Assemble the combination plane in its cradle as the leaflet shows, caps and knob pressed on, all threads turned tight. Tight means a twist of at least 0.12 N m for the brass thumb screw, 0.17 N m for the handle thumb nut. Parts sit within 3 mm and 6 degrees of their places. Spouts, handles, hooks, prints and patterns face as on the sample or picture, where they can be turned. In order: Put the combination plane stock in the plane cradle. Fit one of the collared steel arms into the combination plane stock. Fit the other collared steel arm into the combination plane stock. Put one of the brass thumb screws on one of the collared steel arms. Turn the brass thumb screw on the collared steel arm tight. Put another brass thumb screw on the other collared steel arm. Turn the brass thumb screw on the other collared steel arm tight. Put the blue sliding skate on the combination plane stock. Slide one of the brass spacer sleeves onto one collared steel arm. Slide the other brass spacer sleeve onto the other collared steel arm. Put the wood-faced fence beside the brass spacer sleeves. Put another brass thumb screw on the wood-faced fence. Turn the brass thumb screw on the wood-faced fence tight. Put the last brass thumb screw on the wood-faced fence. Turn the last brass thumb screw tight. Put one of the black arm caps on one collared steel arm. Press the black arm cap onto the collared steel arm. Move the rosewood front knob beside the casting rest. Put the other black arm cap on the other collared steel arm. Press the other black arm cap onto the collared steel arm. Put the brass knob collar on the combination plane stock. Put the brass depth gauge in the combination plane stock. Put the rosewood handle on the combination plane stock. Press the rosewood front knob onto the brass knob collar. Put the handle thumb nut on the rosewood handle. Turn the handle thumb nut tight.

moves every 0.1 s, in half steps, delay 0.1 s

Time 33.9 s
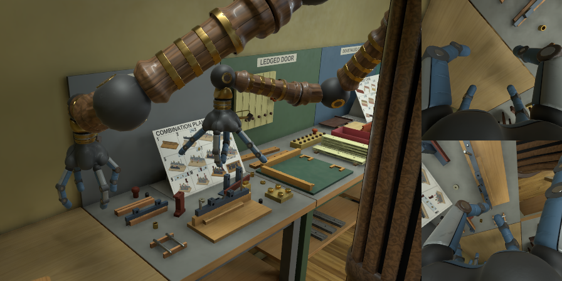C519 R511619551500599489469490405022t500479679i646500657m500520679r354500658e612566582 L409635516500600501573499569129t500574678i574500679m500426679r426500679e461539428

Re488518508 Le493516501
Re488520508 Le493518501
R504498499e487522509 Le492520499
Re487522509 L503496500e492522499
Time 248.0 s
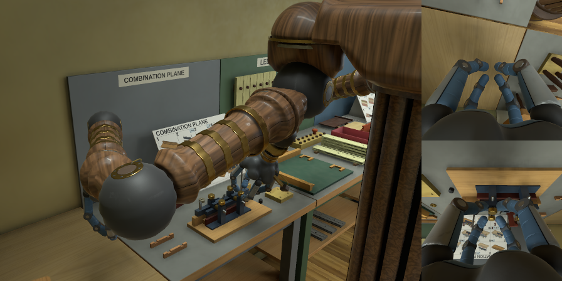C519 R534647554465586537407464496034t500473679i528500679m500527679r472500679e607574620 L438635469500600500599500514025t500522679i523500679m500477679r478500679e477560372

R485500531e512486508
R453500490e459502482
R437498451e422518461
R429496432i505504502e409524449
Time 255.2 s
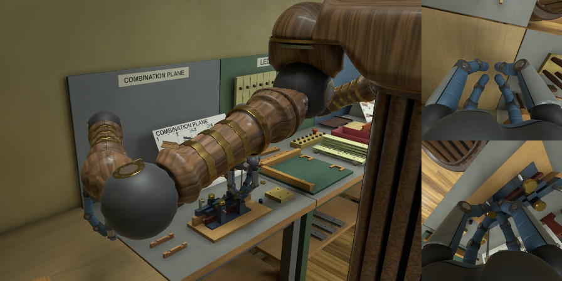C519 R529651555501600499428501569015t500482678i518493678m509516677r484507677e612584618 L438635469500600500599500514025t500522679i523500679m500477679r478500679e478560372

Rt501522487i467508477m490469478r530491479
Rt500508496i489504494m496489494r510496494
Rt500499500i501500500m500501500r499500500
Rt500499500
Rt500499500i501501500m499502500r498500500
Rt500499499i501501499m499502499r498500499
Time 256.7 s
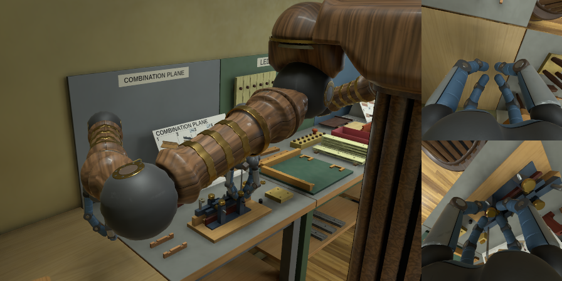C519 R529650555500600500428500569034t500472678i528499679m502525678r472500679e612584618 L438635468500600500599500514025t500522679i523500679m500477679r478500679e478560372

R501498502t500502500i497501500m497501502r503500500
R503484503t500504500i495501500m498498501r505500500
R504468502500502500500m499497501
R506456495500508500500t500502499i496500498m501495498r504500498e492480506
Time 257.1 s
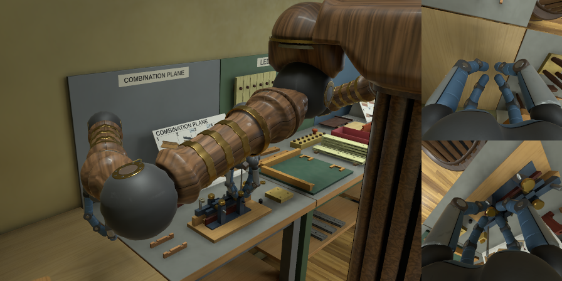C519 R529649555500600500428500569033t500474678i525500679m499526679r474500679e612583618 L438635469500600500599500514025t500522679i523500679m500477679r478500679e478560372

R511448488498514501500t500510495i485500492m501484492r515500492
R517442483497524503500t500501500i497500499m500497499r503500499
R523442481497532503500t500506497i490500495m500490495r510500495e498476510
R524440479496536501500t500510495i485500492m500485492r515500492e493454516
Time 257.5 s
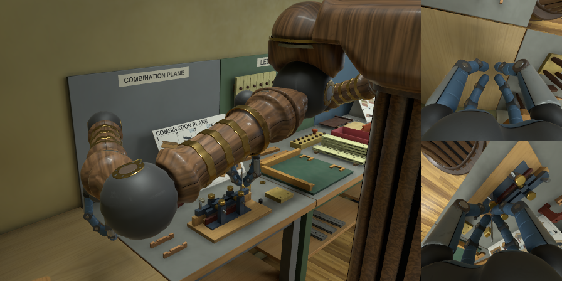C519 R531638553499600499436500577014t500481676i515500674m500515675r485500674e612581619 L438635469500600500599500514025t500522679i523500679m500477679r478500679e478560372

R523440478496538501500t500497503i507500504m500507504r493500504e493460514
R524442479496538501500t500493505m500511506e495452515
R527444479496536501500e497454515
R534450487496536501500r495500502e510476512
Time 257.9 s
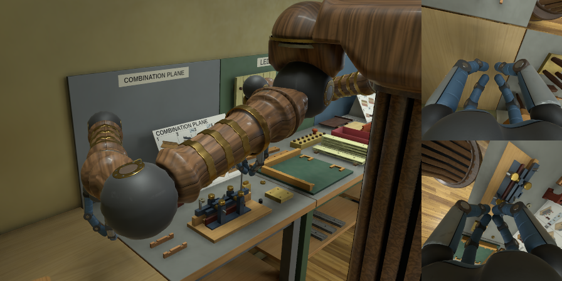C519 R535625549496600497461501592019t500480678i518500677m500518677r482500677e611571623 L438635469500600500599500514025t500522679i523500679m500477679r478500679e478560372

R543462492494538502500e526492512
R552478500493538501500e541476520
R559488505494536500500e549472524
R564494511494536500500e560492518
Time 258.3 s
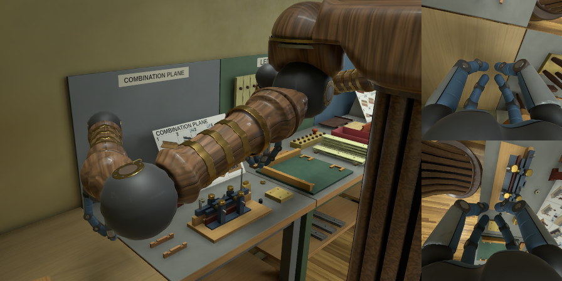C519 R544617547494600495489505599025t500477679i522500679m500522679r478500679e617566627 L438635469500600500599500514025t500522679i523500679m500477679r478500679e478560372

R565498515494536500500
R561500522494536500500
R553500528494536500500
R545500538493536498500
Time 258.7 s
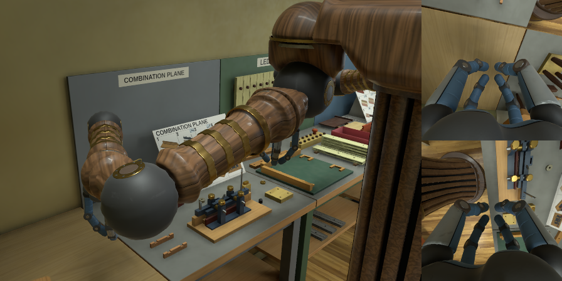C519 R557616550491599493517509598025t500477679i522500679m500522679r478500679e633567630 L438635469500600500599500514025t500522679i523500679m500477679r478500679e478560372

R539500546493536498500
R533500554494536500500e585510498
R526500559494536500500e583508495
R519506560493536498500e572512492
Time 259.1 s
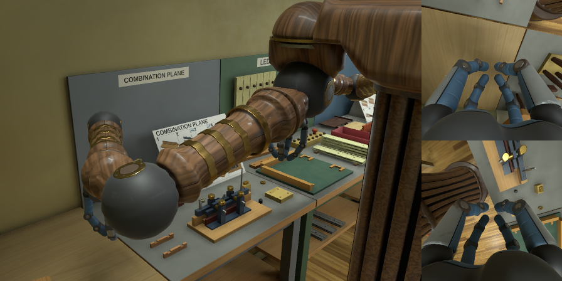C519 R566616560489599490544514589025t500477679i522500679m500522679r478500679e653571630 L438635469500600500599500514025t500522679i523500679m500477679r478500679e478560372

R513514555493536498500e561520488
R505526546493536498500e548526485
R497536537493536498500e534530484
R489546528494536500500e520552475
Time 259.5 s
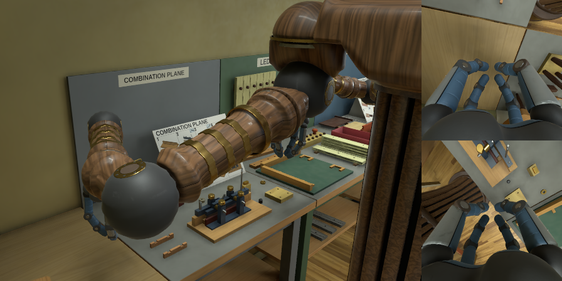C519 R568619572487598487567518572025t500477679i522500679m500522679r478500679e667575627 L438635469500600500599500514025t500522679i523500679m500477679r478500679e478560372

R484554524494536500500e511592457
R486548517494530500500e499618438
R490538513494524500500e492618428
R490534513497522500500e487604429
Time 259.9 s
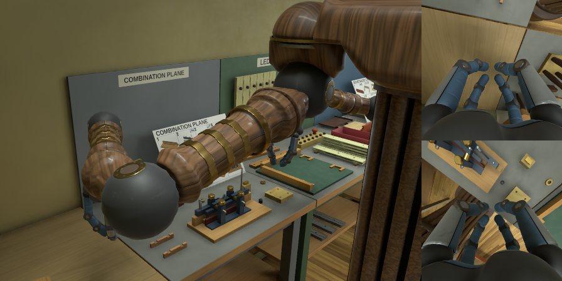C519 R564630578485598485583521551025t500477679i522500679m500522679r478500679e670594618 L438635469500600500599500514025t500522679i523500679m500477679r478500679e478560372

R488540513496524498500e482600423
R487546516496528498500e477598414
R486552517495530497500e473594407
R483556520493534498500e470586402
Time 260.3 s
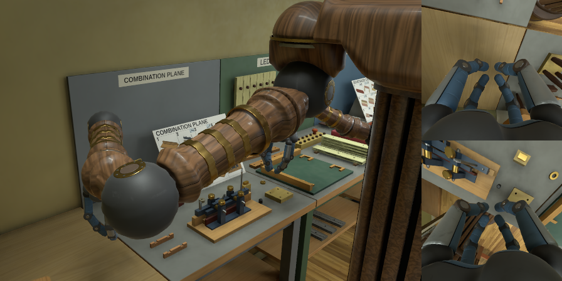C519 R561639581483597483592522533025t500477679i522500679m500522679r477500679e667616600 L438635468500600500599500514025t500522679i523500679m500477679r478500679e478560372

R481558521493536498500e467576402
R483558520493534495500e462566406
R486550517495530497500e463550419
R490536513496522498500e474532441
